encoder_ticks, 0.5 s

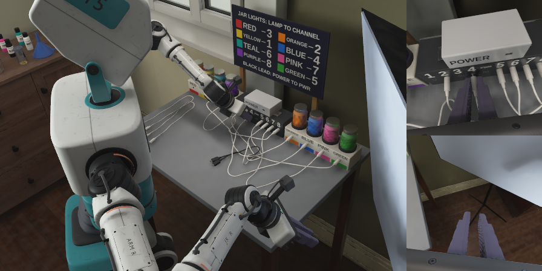R joints 106 88 -111 134 55 -60 -124, 470 -350 952, 65 0 -76, 0 -100 0, 17. L joints 96 50 -125 107 41 -64 -73, 559 335 824, 55 29 -78, 47 -88 0, 11. Torso joints 343. Base. Camera 120 -908 1801, 16 77 -62, 96 -27 -9
3256,3049,790,3569,2675,1363,633,17,3145,2615,620,3271,2511,1317,1219,11,343,0,0,2048

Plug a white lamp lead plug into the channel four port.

3256,3044,790,3567,2675,1363,635,17,3141,2608,624,3227,2502,1334,1208,0,343,0,0,2048
